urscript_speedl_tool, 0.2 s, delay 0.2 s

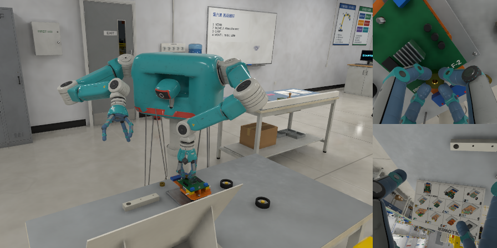R -265 379 1028, 6 79 -61, 95 -23 -20, 96, tips 0 -55 123, 96 0 109, 0 55 123, -93 0 112. L 14 560 1057, 1 100 0, -77 1 -64, 19, tips 0 16 122, 15 0 121, 0 -16 122, -16 0 122. Base. Camera 1498, 1 30 95, 100 -2 0

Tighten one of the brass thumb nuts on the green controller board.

speedl(in_tool([0.000, 0.000, 0.000, 0.00, 0.00, 0.00]), a=5) # right
rq_move(60) # right
set_thumb([0.000, 0.000, 0.000]) # right
set_index([0.000, 0.000, 0.000]) # right
set_middle([0.000, 0.000, 0.000]) # right
set_ring([0.000, 0.000, 0.000]) # right
speedl(in_tool([0.001, 0.000, -0.002, 0.02, 0.02, 0.72]), a=5) # left
rq_move(255) # left
set_thumb([0.000, 0.006, 0.008]) # left
set_index([0.000, 0.000, 0.000]) # left
set_middle([0.000, 0.000, 0.000]) # left
set_ring([0.000, 0.000, 0.000]) # left
set_base([0.000, 0.000, 0.00])
